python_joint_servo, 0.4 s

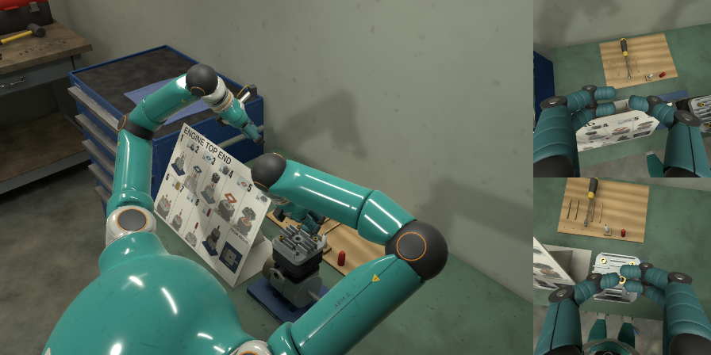R joints 154 53 -75 121 -78 91 2, 402 -4 275, 50 6 -87, 18 -98 4, 2, tips 0 -12 130, 12 6 129, -12 9 131. L joints 113 86 -27 116 -82 106 -44, 476 252 347, 56 -13 -82, -24 -97 -1, 15, tips 0 17 129, 12 -16 131, -12 -16 130. Torso joints 357. Base. Camera -200 -573 1017, 52 61 -60, 76 -65 0
right.servo_j([2.696, 0.921, -1.311, 2.112, -1.357, 1.589, 0.039])
right.gripper.move(0.002)
right.move_thumb(0.000, -0.012, 0.130)
right.move_index(0.012, 0.006, 0.129)
right.move_middle(-0.012, 0.009, 0.131)
left.servo_j([1.973, 1.505, -0.466, 2.022, -1.433, 1.848, -0.760])
left.gripper.move(0.015)
left.move_thumb(0.000, 0.017, 0.129)
left.move_index(0.012, -0.016, 0.131)
left.move_middle(-0.012, -0.016, 0.130)
torso.move(0.357)
base.move(0.000, 0.000, 0.000)

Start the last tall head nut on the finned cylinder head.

right.servo_j([2.679, 0.895, -1.293, 2.217, -1.338, 1.653, 0.308])
right.gripper.move(0.000)
right.move_thumb(0.000, -0.010, 0.128)
right.move_index(0.012, 0.006, 0.130)
right.move_middle(-0.012, 0.005, 0.129)
left.servo_j([1.969, 1.506, -0.467, 2.023, -1.433, 1.845, -0.761])
